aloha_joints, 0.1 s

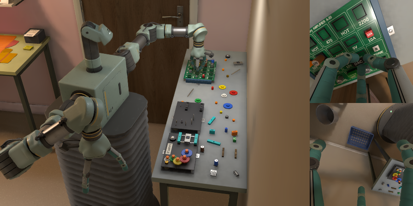R joints 170 77 -131 113 -134 164 53, 285 -443 321, 0 0 -100, 0 100 0, 142, tips 0 -82 147, 71 41 147, -71 41 147. L joints 108 99 -108 83 -128 109 -128, 274 688 59, 0 0 -100, 23 -97 0, 12, tips 0 13 146, 12 -7 146, -13 -7 146. Torso joints 342. Base. Camera 788 -1107 1164, -33 74 -59, 92 38 -4
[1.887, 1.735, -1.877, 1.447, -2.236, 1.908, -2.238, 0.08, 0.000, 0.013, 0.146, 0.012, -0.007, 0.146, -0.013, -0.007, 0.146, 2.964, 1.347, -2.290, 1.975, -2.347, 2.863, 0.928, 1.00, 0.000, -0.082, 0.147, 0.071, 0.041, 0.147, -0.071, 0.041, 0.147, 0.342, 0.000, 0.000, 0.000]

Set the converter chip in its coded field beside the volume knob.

[1.887, 1.735, -1.877, 1.447, -2.236, 1.908, -2.238, 0.00, 0.000, 0.009, 0.145, 0.004, -0.004, 0.142, -0.004, -0.004, 0.142, 2.964, 1.347, -2.290, 1.975, -2.347, 2.863, 0.928, 1.00, 0.000, -0.082, 0.147, 0.071, 0.041, 0.147, -0.071, 0.041, 0.147, 0.342, 0.000, 0.000, 0.000]
